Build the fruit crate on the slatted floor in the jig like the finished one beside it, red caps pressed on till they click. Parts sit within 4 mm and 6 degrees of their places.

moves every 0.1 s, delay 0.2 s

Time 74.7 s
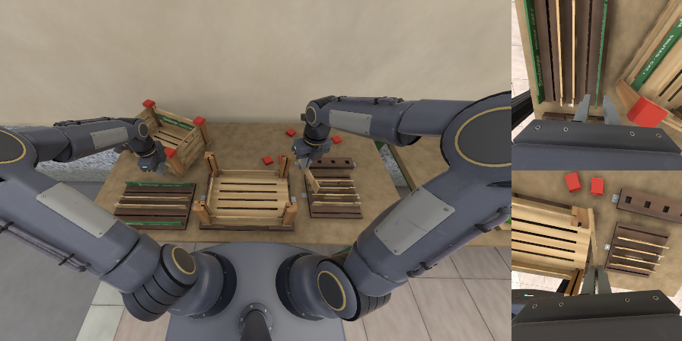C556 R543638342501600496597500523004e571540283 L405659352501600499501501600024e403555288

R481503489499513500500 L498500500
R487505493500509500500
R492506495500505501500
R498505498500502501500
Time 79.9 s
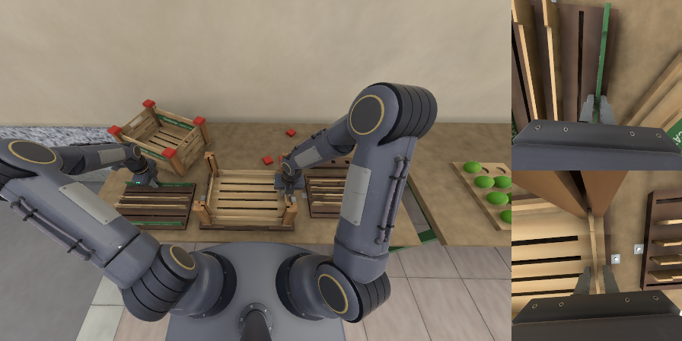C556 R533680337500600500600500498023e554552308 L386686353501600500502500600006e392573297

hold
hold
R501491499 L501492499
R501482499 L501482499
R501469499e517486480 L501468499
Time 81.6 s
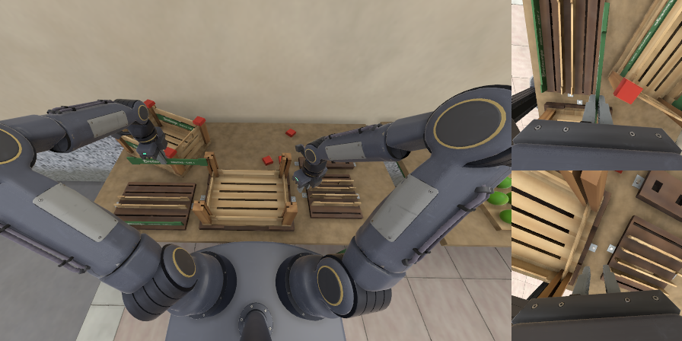C556 R549663334500600500587500549023e574544291 L414645356499600500501500600005e406551286

R521501495500480500500 L553486506
R521502495500481500500 L552491505
R521502496500481500500 L553495506500500500500
R521502496500480500500 L554498506
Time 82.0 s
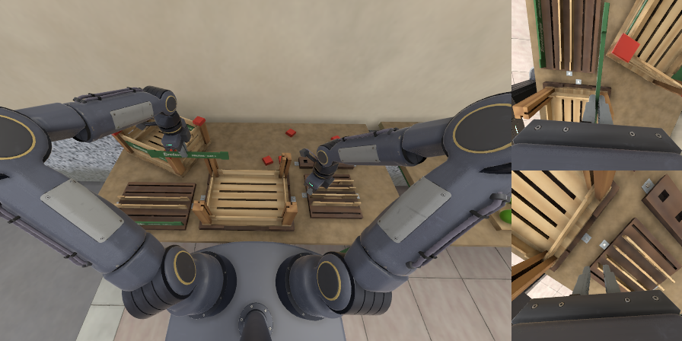C556 R558664332500600500570500572023e579545288 L436638359498600500501500600005e412550290

R521501496500480500500 L553499506
R521501495500481500500 L553499506501501501500
R520501495500481500500 L553499506
R520502496500481500500 L552499506
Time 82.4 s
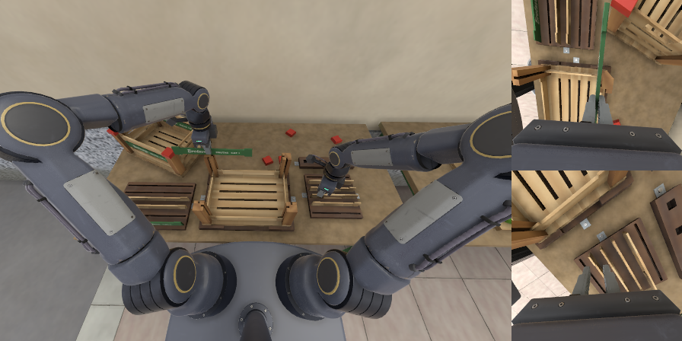C556 R567665331500600500546500589023e584546285 L459637362498600499502501600005e419551299

R521501496501481500500 L550500506
R520501496501481500500 L543502505
R518501496500483500500 L533503503e518510517
R514501497500487500500 L521505501
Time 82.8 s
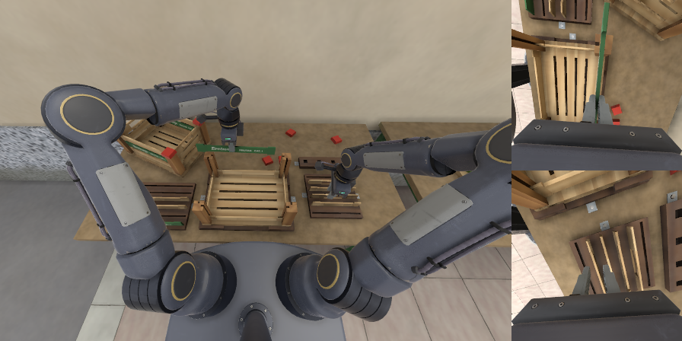C556 R575666329500600500520500598023e588546282 L481638364497600500502500600005e430554309

R508500498500491500500 L511506501500500500500
R503499498 L504505500
R501499499 L500503499
hold
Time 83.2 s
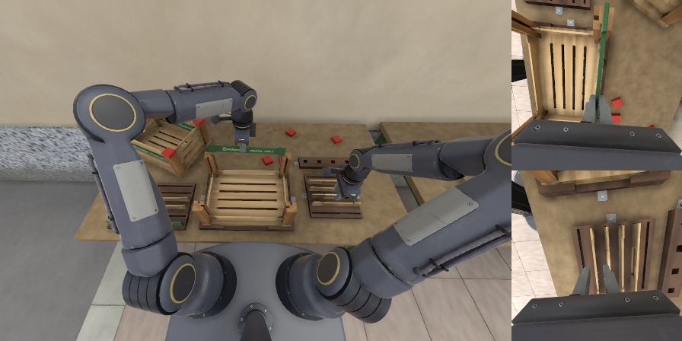C556 R581666329499600500502500600023e590547280 L489640365496600500502500600005e436557314

hold
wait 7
R498499499 L498500499
hold
hold
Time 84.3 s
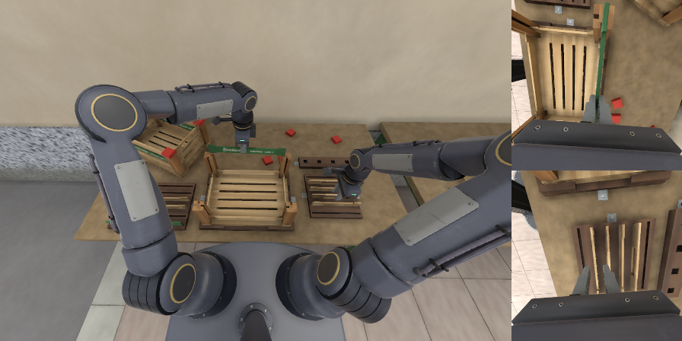C556 R581666329500600500502500600023e590547280 L489641365496600500502500600005e436558314

hold
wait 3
L500501499500499500500
L499503498
L499504498
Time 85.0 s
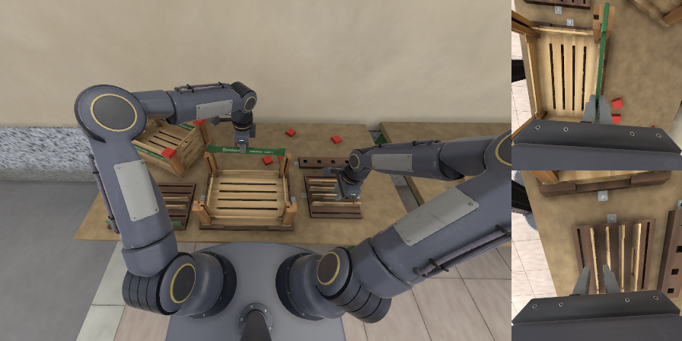C556 R580666329500600500502500600023e590547280 L489641365496600500502500600005e436558314

L499504499
L501504500
L502503500
L502502500500500498500
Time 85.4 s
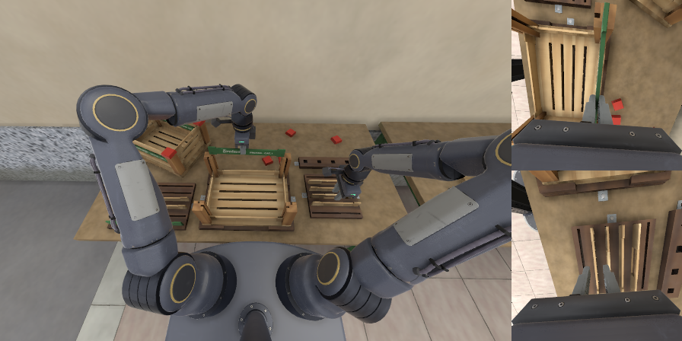C556 R580666329500600500502500600023e590547280 L489643365496600500501500600005e436558315

L500503499500500497500
L498504498
L498503499500500498500
hold
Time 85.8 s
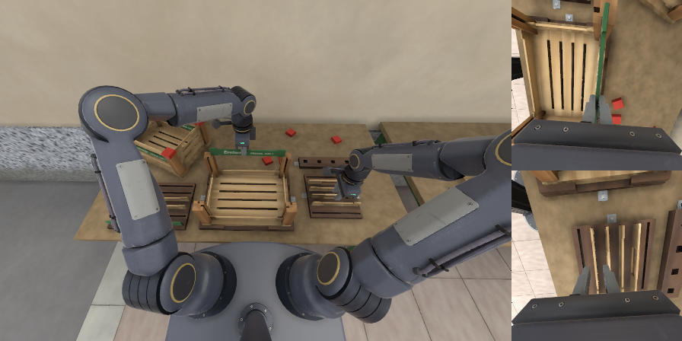C556 R580666329500600500502500600023e590547280 L489645365499600499501501600005e436559315

L499500499
hold
hold
R504504498 L499506499
R508511497 L499516499
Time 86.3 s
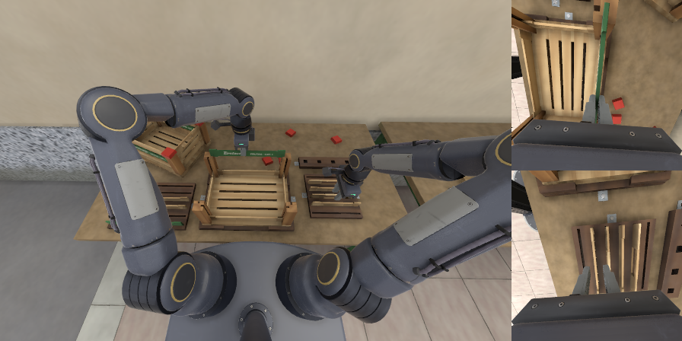C556 R580666329500600500502500600023e590547280 L489645365500600499502501600005e435559315

R512522496 L500531499
R514529496 L500542499
R511533496 L499545499
R505531497 L499538499
